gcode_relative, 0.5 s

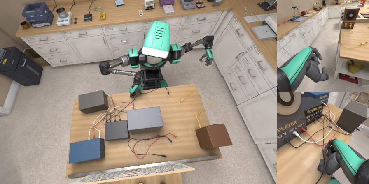R 484 -210 62, 31 28 -91, 33 -93 -18, 14, tips 17 26 106, 17 68 108, 6 43 74, -10 40 66, -21 39 59. L 252 450 123, 28 -40 -87, -82 -57 -1, 17, tips 17 -24 107, 17 -69 108, 6 -43 74, -10 -40 66, -22 -39 60. Base. Camera 939 -187 1110, -43 -1 -90, 10 99 -5

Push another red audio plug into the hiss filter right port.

T1 G91 G1 X0.0 Y0.0 Z0.0 A0.0 B0.0 C0.0 S14.4
T2 G91 G1 X0.0 Y0.0 Z0.0 A0.0 B0.0 C0.0 S16.9
M100 (base) 59.4 108.0 0.0
